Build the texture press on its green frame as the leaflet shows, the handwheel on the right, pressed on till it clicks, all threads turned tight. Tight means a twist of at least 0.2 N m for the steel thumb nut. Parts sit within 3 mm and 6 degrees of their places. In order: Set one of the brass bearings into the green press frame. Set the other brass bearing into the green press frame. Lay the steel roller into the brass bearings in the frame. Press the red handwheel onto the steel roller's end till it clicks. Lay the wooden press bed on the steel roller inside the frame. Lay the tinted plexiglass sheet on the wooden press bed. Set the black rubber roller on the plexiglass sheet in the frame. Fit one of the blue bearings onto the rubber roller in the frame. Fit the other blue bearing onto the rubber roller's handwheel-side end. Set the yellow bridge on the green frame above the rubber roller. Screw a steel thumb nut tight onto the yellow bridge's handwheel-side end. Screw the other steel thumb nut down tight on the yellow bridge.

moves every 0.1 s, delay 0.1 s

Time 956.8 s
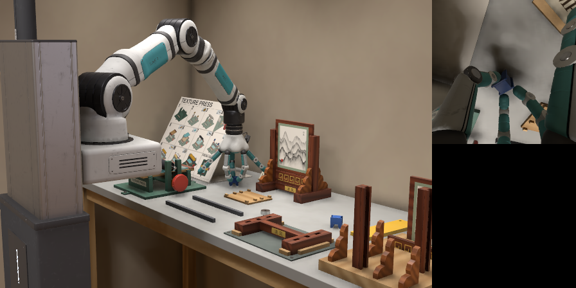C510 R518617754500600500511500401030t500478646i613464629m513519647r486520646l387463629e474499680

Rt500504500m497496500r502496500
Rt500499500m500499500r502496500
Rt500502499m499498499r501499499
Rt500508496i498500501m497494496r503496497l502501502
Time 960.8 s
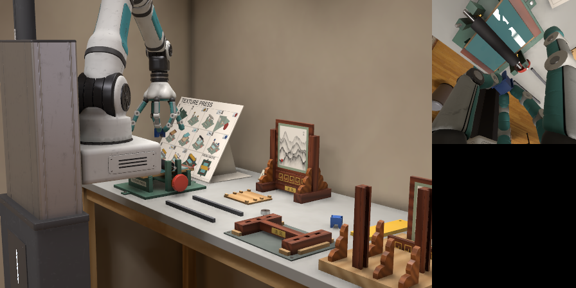C510 R453574741501599487551489415021t500481646i592470644m510515646r489515645l410471645e441462660

R473519547499493501500
R475518544499494501500
R480513534499495501500
R486509523500497501500
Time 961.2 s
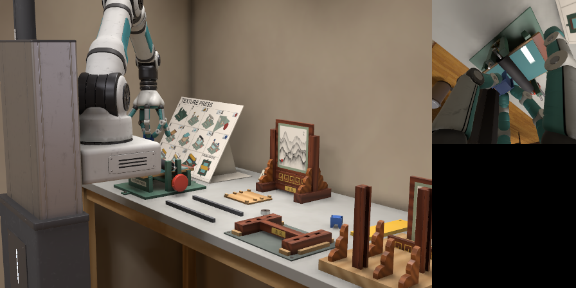C510 R444581758501599485558487420021t500481646i592470644m510515646r489515645l410471645e438473674

R494504511
hold
R500498499m498489495r500491497
hold
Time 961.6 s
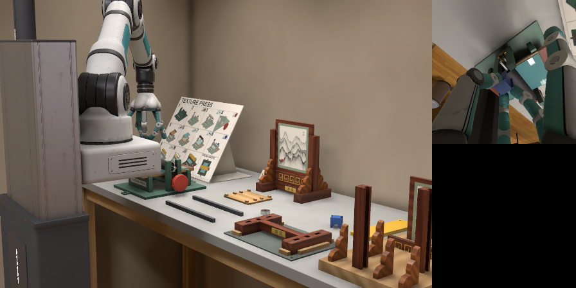C510 R441583763501599485560487421022t500481646i592470644m511515646r489515645l410471645e437479679

hold
R500504498501499500500
R500509497502499499500
R500510498
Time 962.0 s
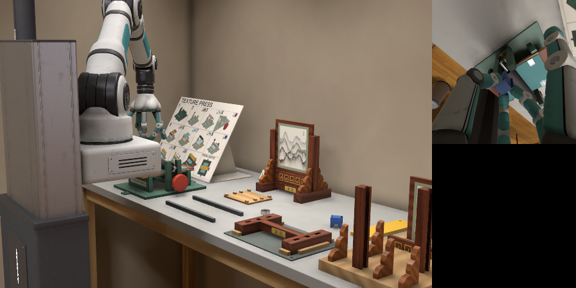C510 R441584763501599486560488421022t500481646i592470644m511515646r489515646l410471645e437479679

R500508498
R500506498
R500504498
R500503499
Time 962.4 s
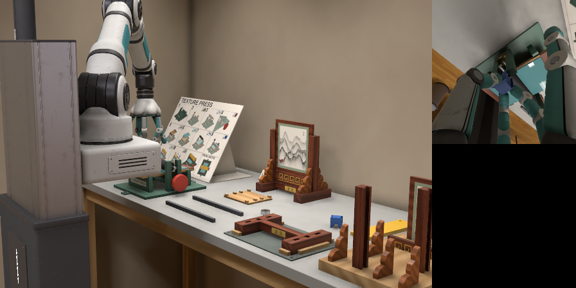C510 R441588763502599486560488421022t500481646i592470644m511515646r489515646l410471645e437480680

R500502499
R501500499
R502499498501500500500
R502499496505500500500m499488495
